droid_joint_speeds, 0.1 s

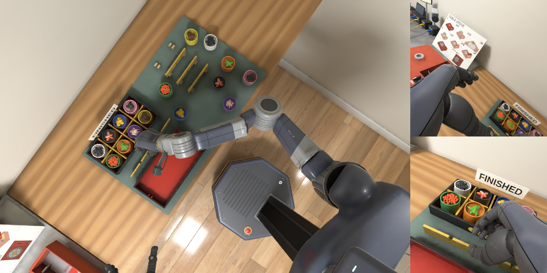R joints 14 67 -69 74 43 -60 59, 619 56 81, 1 40 -92, 100 7 4, 16, tips 15 31 124, 21 62 126, 4 62 126, -12 63 122, -28 65 109. L joints 68 102 -32 120 75 -105 123, 435 247 411, 66 -45 -60, -53 -84 4, 96, tips 15 12 123, 21 -106 124, 4 -106 125, -13 -107 122, -28 -104 102. Torso joints 543. Camera 450 -70 1060, 2 -5 -100, -82 -57 1

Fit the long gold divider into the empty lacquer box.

[0.05, -0.12, -0.04, 0.00, -0.08, 0.10, -0.02, 0.84, 0.000, 0.000, 0.000, 0.000, 0.000, 0.000, 0.000, 0.000, 0.000, 0.000, 0.000, 0.000, 0.000, 0.000, 0.000, -0.01, 0.01, 0.00, 0.00, 0.00, 0.00, 0.01, 0.00, 0.000, 0.000, 0.000, 0.000, 0.000, 0.000, 0.000, 0.000, 0.000, 0.000, 0.000, 0.000, 0.000, 0.000, 0.000, 0.001]
